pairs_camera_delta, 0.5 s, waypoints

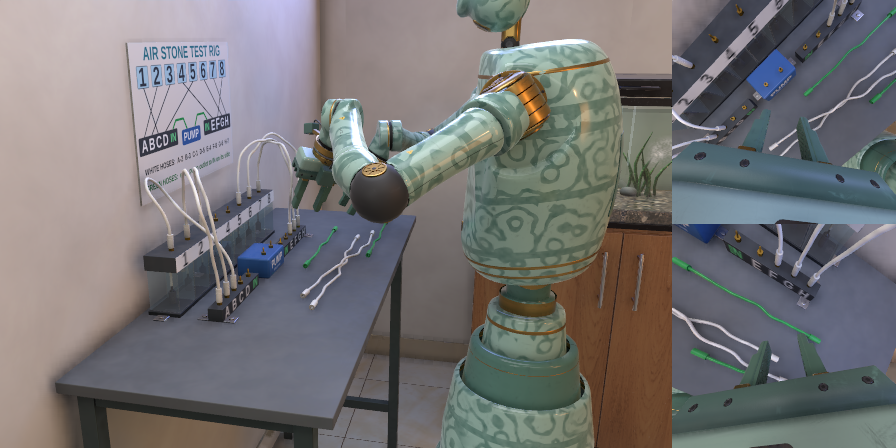R 31 -47 1634, -49 83 28, -43 -51 74, 38. L -61 -44 1336, -36 76 54, 90 13 42, 38. Base. Camera 1304, 0 -96 -28

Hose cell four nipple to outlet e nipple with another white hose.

R: position x=+26 y=-1 z=+16 rotation rx=+10.5 ry=-7.0 rz=-17.7 grip=+7 | L: position x=+0 y=+44 z=-27 rotation rx=-17.1 ry=+10.8 rz=-1.6 grip=+6 | base forward=+0 left=+0 turn_left=+0.0
